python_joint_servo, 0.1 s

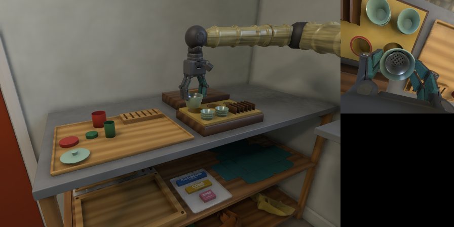R joints 104 75 77 117 93 89 -99, 618 -427 120, 0 0 -100, 64 77 0, 79. Torso joints 597. Camera 380 364 349, 38 -86 -36, -92 -40 -1
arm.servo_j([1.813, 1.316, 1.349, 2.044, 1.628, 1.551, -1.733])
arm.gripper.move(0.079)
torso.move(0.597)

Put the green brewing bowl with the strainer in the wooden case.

arm.servo_j([1.811, 1.344, 1.340, 2.059, 1.620, 1.550, -1.744])
arm.gripper.move(0.071)
